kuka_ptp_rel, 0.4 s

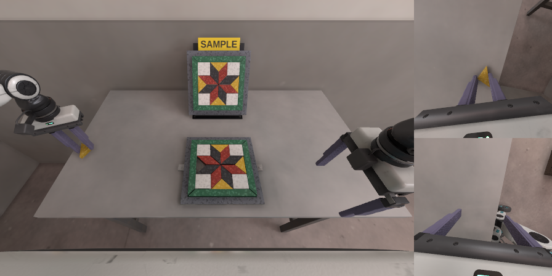R joints 112 87 -117 135 -93 86 -42, 300 -340 86, 0 0 -100, -100 0 0, 128. L joints 83 68 -96 86 88 -78 -142, 468 449 22, 0 0 -100, -35 94 0, 32. Torso joints 339. Base. Head 0 53. Camera 145 0 500, 61 0 -79, 0 -100 0

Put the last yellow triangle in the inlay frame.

R: PTP_REL {A1 0.04, A2 0.06, A3 0.04, A4 0.02, A5 0.04, A6 0.06, A7 -0.03}
R: GRIP(128.0)
L: PTP_REL {A1 3.92, A2 0.27, A3 -3.24, A4 0.57, A5 1.35, A6 -0.51, A7 0.11}
L: GRIP(0.2)
